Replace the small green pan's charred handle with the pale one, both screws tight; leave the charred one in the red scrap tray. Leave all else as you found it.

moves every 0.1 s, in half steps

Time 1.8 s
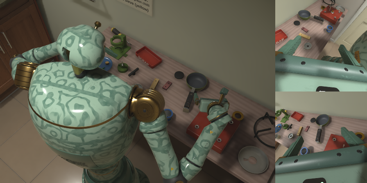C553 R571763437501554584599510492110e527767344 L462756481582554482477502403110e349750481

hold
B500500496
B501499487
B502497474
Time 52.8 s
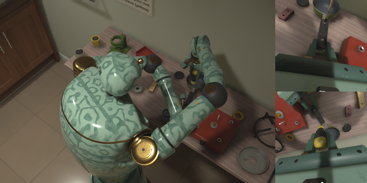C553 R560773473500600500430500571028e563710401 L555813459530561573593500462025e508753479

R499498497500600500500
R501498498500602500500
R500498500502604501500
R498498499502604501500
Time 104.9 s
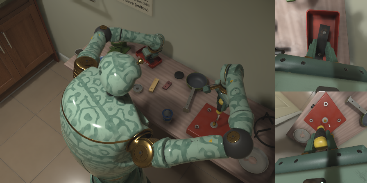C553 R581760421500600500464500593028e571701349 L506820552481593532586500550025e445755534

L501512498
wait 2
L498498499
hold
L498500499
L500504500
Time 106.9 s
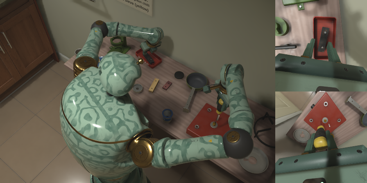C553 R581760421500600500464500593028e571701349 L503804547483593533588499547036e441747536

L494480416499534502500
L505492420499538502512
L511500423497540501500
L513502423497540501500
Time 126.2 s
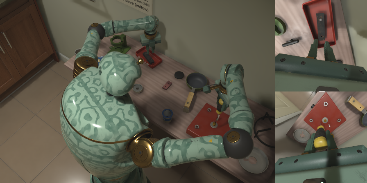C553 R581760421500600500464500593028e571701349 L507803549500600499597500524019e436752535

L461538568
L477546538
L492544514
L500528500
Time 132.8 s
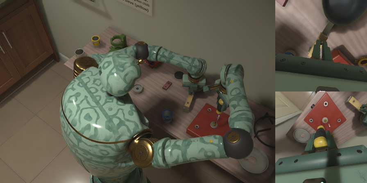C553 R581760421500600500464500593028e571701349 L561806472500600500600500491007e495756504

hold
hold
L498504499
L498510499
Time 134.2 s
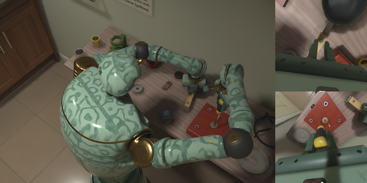C553 R581760421500600500464500593028e571701349 L561804472501600502599499490029e496756504

L491486484526510493521
L490496481531510493500
L491500479533512493506
L491502479533512493500
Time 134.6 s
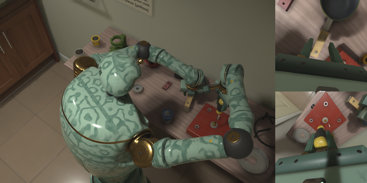C553 R581760421500600500464500593028e571701349 L559804468507597524598497482045e498752501

R497498501 L491502479533512491500
R494500517500496500500 L491500479531512491500
R486502535500494500500 L491498479531512491500
R477506560500490500500 L491500479533512493500
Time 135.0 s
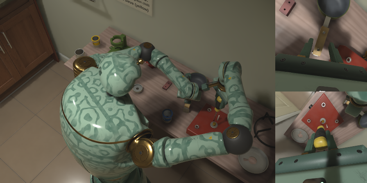C553 R579760425500600499462501592028e571701352 L557805464516588545596496472045e502749496

R470508578500488500500 L490500477533512493500
R465510590500486500500 L490498477533512493500
R463510591503486499500 L491498479531512493500
R462510593503486499500 L494498483524510494500
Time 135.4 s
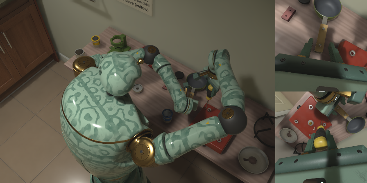C553 R572763444500600500452501588028e571701369 L555805459525574562593499464045e506746487

R464510593502486501500 L496498488517506496500
R464510593500486500500 L498498495
R464510593501486498500
R465512591503486499500
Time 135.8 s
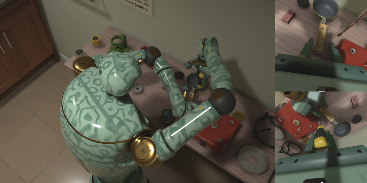C553 R565765463500600499444501583028e566703389 L555805458527571565593500462045e508745484

R468516582502488501500
R478522556500492500500
R489524528501496498500
R496516509503498499500
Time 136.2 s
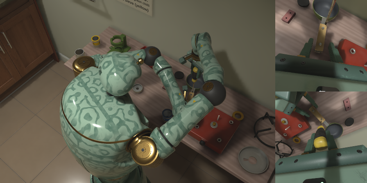C553 R561770473500600500439501580028e561707401 L555805459527571565593500462045e508745484

hold
hold
R500498500
L498500499501500498500
L498508499505500498500
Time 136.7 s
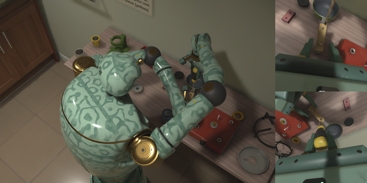C553 R561770474500600500439500579028e561708401 L555805458527571565593500462045e508745484

L498516499510500495500
L498524499515500495500
L498528499516500493500
L499526497510500495500
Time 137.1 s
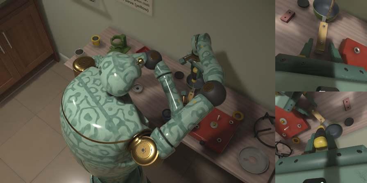C553 R561770474500600500439500579028e561708401 L555810458529563572593500463045e509747479

L498522499505500498500e499524491
L498512499
L498504499
hold
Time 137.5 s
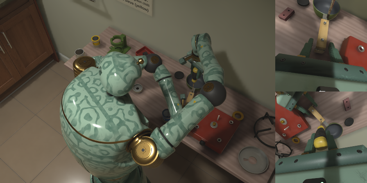C553 R561770474500600500439500579028e561708401 L555813458529562573593500463045e509750478

L498500499500502500460
L498500499500502500460
L498498499500500500475
hold
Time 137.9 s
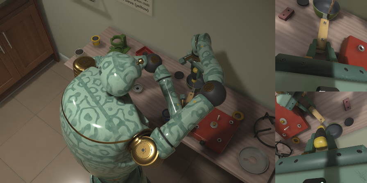C553 R561770474500600500439500579028e561708401 L554813458530562573593500462025e509750478

L500500500
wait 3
R495506496
R493514495
R495514496
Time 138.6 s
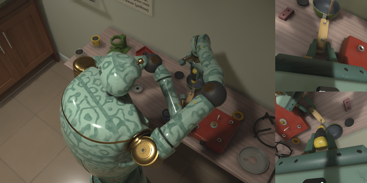C553 R560772473500600500439500579028e562709401 L554813458530562573593500462025e509750478

R496512499
R498510499
R498508499
hold
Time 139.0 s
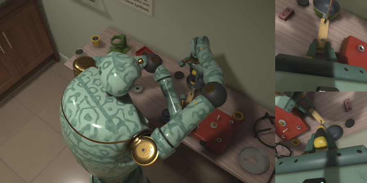C553 R560774473500600500439500580028e562710401 L554813458530562573593500462025e509750478

hold
hold
R501506498500542500500
R501506498500586500500
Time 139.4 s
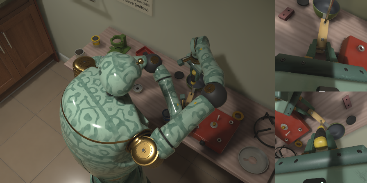C553 R560774473500600500456500590028e562710401 L554813458530562573593500462025e509750478

R501506498500606500500
R499506497499608502500
R499506497499610502500
R499506497500610500500e498496499
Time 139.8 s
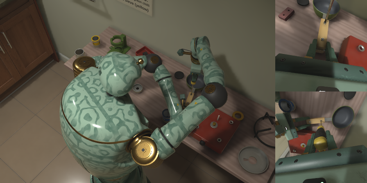C553 R560774473500600500532500595028e563710400 L554813458530562573593500462025e509750478

R499504497500608500500
R497504497499608502500
R497504497499608502500
R496504499499608502500
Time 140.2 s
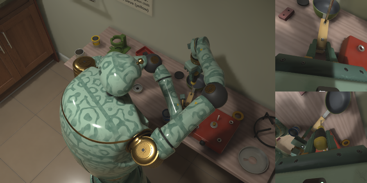C553 R560774472500600501589500545028e563709400 L554813458530562573593500462025e509750478

R496504499499608502500
R496504499499610502500
R496504499499610502500
R496504500499610502500
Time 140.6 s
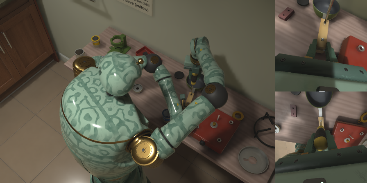C553 R559774472500600501595500468028e563709400 L554813458530562573593500462025e509750478

R496504500499608502500
R497504501499608502500
R497504501501608503500
R497504501501610503500
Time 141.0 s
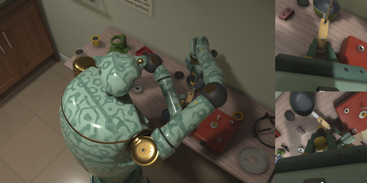C553 R559774473500600500545500411028e563710400 L554813458530562573593500462025e509750478

R497504501501608503500
R497504501501608503500
R497504501501608503500
R499504502501608503500
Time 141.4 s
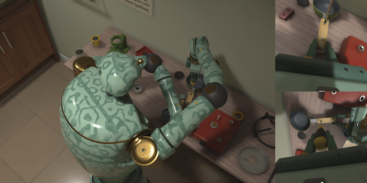C553 R559774473500600500469501405028e563710400 L554813458530562573593500462025e509750478

R499504502501608503500
R499504502499610502500
R499504502500608500500
R500504500502608501500
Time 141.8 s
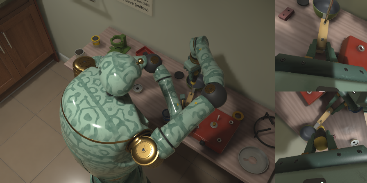C553 R559774473501600500411500455028e563711401 L554813458530562573593500462025e509750478

R500504500502608501500
R502504501502602501500
R500504500500566500500
hold
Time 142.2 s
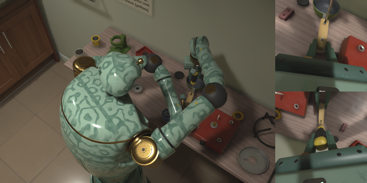C553 R559774473501600500401501511028e563711401 L554813458530562573593500462025e509750478

hold
hold
R500498500
R500494500500492500500
R498492499500454500500
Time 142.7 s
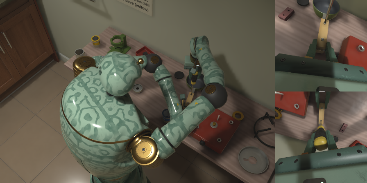C553 R559774473500600500400500506028e563711401 L554813458530562573593500462025e509750478

R498494499500414500500
R498498499500392500500
R498498499499388497500
R498498499499388497500
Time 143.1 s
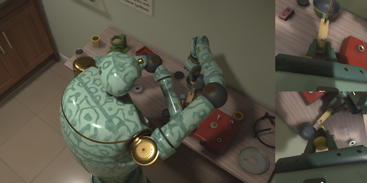C553 R559773473501600500424501435028e563710401 L554813458530562573593500462025e509750478

R496498499498386499500
R498498499500386500500
R499498497500386500500
R499498497500386500500
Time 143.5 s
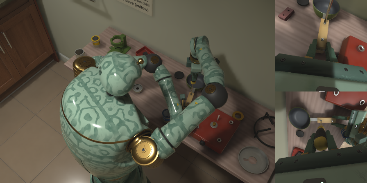C553 R559773473500600500497500400028e563710400 L554813458530562573593500462025e509750478

R499500497498388499500
R501500498501388498500
R500498500501386498500
R501498498500386500500
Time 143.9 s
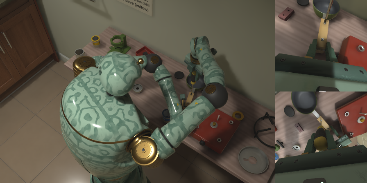C553 R559773473500600500571501430028e563710400 L554813458530561573593500462025e509750478

R498498499498386499500
R501498498498388499500
R500498500500386500500
R500500500500386500500
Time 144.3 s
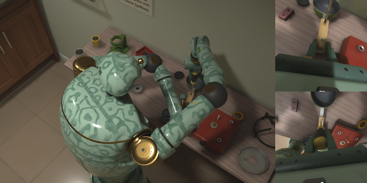C553 R559773472499600500600501505028e562709400 L554813458530562573593500462025e509750478

R500500500500386500500
R500498500498386499500
R500498500498388499500
R500498500500388500500
